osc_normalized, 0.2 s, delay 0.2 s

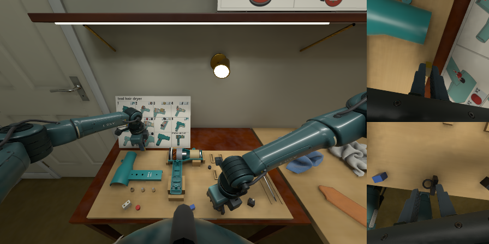R 281 -133 796, 0 0 -100, 37 -93 0, 30. L 552 220 776, 0 0 -100, 100 4 0, 10. Base. Head 0 38. Camera 116 0 1290, 79 0 -61, 0 -100 0

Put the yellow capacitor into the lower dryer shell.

[0.000, 0.000, 0.000, 0.000, 0.000, 0.000, 0.46, -0.140, -0.137, 0.134, 0.000, -0.003, -0.389, 1.00, 0.000, 0.000, 0.000, 0.000, 0.000]
